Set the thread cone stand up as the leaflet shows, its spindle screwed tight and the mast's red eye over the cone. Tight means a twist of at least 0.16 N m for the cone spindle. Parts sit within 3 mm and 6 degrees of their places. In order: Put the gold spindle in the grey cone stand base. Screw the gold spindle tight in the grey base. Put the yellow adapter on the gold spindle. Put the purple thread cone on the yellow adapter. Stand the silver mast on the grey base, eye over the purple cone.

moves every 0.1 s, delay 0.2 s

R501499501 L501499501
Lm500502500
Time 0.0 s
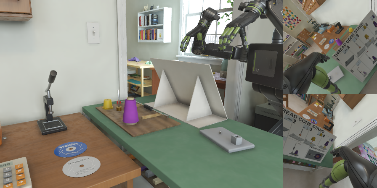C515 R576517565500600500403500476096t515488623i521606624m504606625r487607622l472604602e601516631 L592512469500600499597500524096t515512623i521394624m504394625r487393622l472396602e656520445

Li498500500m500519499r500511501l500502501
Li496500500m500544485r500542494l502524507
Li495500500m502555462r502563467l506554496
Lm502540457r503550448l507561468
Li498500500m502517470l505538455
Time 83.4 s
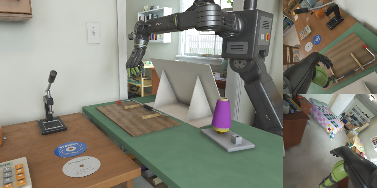C515 R588476661500600500429500571096t515488623i521606624m504606625r487607622l472604602e656475674 L497548502536591519577459549028t515475624i523432625m506431625r490460566l479461560e561484456

hold
L502501500 B500500500
L505513503
L507526506
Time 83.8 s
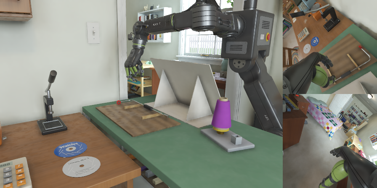C515 R590476662500600500431500572096t515488623i521606624m504606625r487607622l472604602e660475673 L496548506536591519578459547028t515475624i523432625m506431625r490460566l479461560e558484458

L510537508
L511543508
L512542508
L511536507
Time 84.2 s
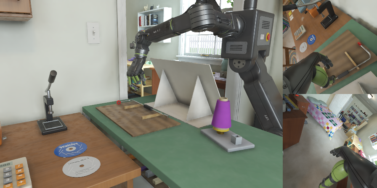C515 R590476662500600500431500572096t515488623i521606624m504606625r487607622l472604602e660475673 L499561508537591519578459547028t515475624i523432625m506431625r490460566l479461560e556484459

L510527505
L508517503
L505508502
hold
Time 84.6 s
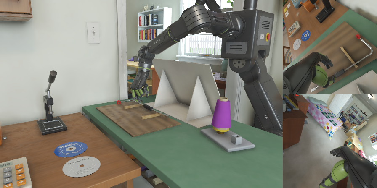C515 R590476662500600500431500572096t515488623i521606624m504606625r487607622l472604602e660475673 L503575511537591519578459546028t515475624i523432625m506431625r490460566l479461560e553485462

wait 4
L500498500
hold
hold
hold
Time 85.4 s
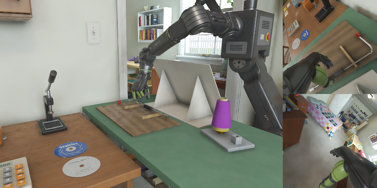C515 R590476662500600500431500572096t515488623i521606624m504606625r487607622l472604602e660475673 L504578511537591519578459546028t515475624i523432625m506431625r490460566l479461560e552486463

L505508504500501500500
L509517506500502500500
L510520506
L509517504
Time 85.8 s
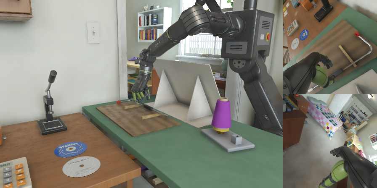C515 R590476662500600500431500572096t515488623i521606624m504606625r487607622l472604602e660475673 L505580512537591519579459546028t515475624i523432625m506431625r490460566l479461560e551486463

L507512502
L505506501500499500500
hold
hold
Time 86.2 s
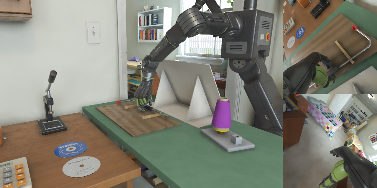C515 R590476662500600500431500572096t515488623i521606624m504606625r487607622l472604602e660475673 L508587514537591519579458545028t515475624i523432625m506431625r490460566l479461560e549488466

Lt500495500i500504500m500505500
hold
Li500505500m500505500
Lt500496500i500505500m500505500
Lt500501500i500505500m500505500
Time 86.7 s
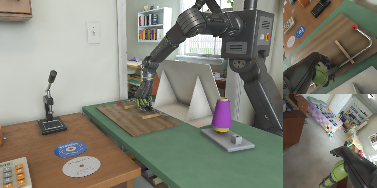C515 R590476662500600500431500572096t515488623i521606624m504606625r487607622l472604602e660475673 L508587514537591519579458546023t515473624i523434625m506434625r490460566l479461560e549488466

Li500505500m500505500
Lt501496499i500501499m500501499
Lt501490498i500501499m500501499r500499498l500500498
Lt501485496i499502498m500502498r500500497l501500497
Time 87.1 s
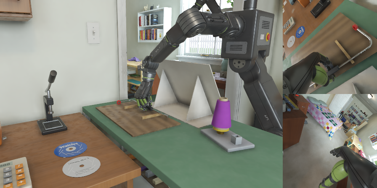C515 R590476662500600500431500572096t515488623i521606624m504606625r487607622l472604602e660475673 L508587514537591519579458546017t515472624i524440626m506440626r490460566l479461560e549488466

Lt501488497i499504499m500504498r500500497
Li499506499m500505498r500500497l501499497
Lr500500497
Lr500500497l500500498
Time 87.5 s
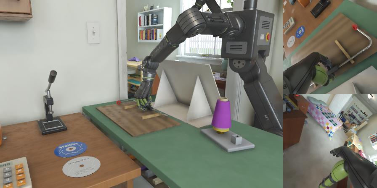C515 R590476662500600500431500572096t515488623i521606624m504606625r487607622l472604602e660475673 L508587514537591519579458546014t515469624i523439625m506439625r490460564l479461558e549488466

Lt501489497r500500497l500500498
hold
Lr500499497l500499498
hold
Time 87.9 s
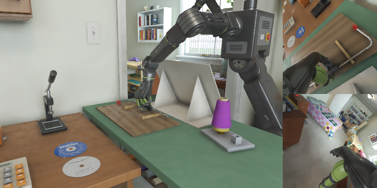C515 R590476662500600500431500572096t515488623i521606624m504606625r487607622l472604602e660475673 L508587514537591519579458546014t515469624i523440626m507440625r490460560l479460555e549488466

hold
L502500500r499499499l500499498
hold
hold
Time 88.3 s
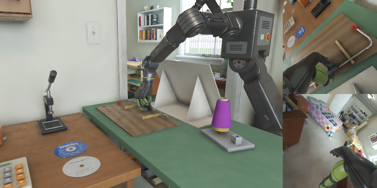C515 R590476662500600500431500572096t515488623i521606624m504606625r487607622l472604602e660475673 L508587514537591519579458546014t515469624i523440626m507440625r490459557l479459552e549488466

Lr500499499
hold
L500498499
L498497498
L492496495
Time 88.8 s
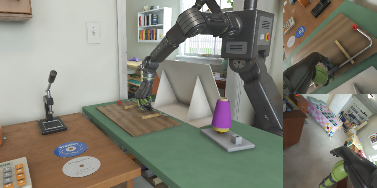C515 R590476662500600500431500572096t515488623i521606624m504606625r487607622l472604602e660475673 L508587514537591519579459546014t515469624i523440626m507440625r490458556l478458551e549488466

L484496490
L478497486
L474498484500500501500
L475498485
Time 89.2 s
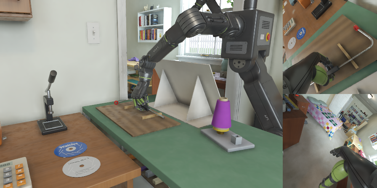C515 R590476662500600500431500572096t515488623i521606624m504606625r487607622l472604602e660475673 L504587511537591519579458546014t515469624i523440626m507440625r490458556l478458551e549488466

L479499488
L486500491
L493500495
L497499498t501495499i500503499m500502499
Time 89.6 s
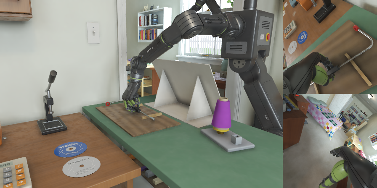C515 R590476662500600500431500572096t515488623i521606624m504606625r487607622l472604602e660475673 L492587505537591519579459546013t515468624i523440626m507440625r490458556l478458551e547489468

Lt500499500i500499500m500500501
Lt500502500i500498500m500498500
Lt500504500i500496500m500496500
Lt500507500i500491500m500491500r500501502l500501501
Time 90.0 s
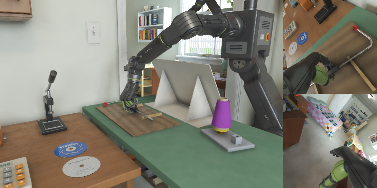C515 R590476662500600500431500572096t515488623i521606624m504606625r487607622l472604602e660475673 L490587504537591519579459546016t515470624i524439626m507439626r490458556l478458551e546490469

Lr500503503l501502505
Lt500502500i500495500r500501506l500501504
Li500499500m500499500r500501504l501502504
L502499500497501500500r500500503l500501504
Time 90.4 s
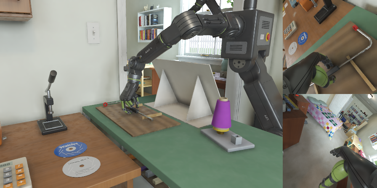C515 R590476662500600500431500572096t515488623i521606624m504606625r487607622l472604602e660475673 L490587504537591519579459546031t515476624i524431626m507431626r490460559l479460554e546490469

L502498502490502502500r500500502l501501504
L502498504486503503500r500500502
L502499504485504503500r500500502
L502499504484504503500r500500502
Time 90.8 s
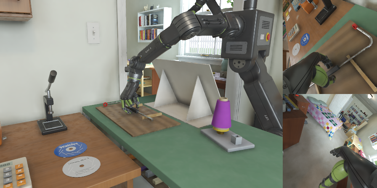C515 R590476662500600500431500572096t515488623i521606624m504606625r487607622l472604602e660475673 L491587504536593512580463547030t515476624i524431626m507430626r490460563l479461558e545490470

L502499504484503503500r500500502
L502500504484503503500
L503500503484503503500
L502499502488503502500e491504513
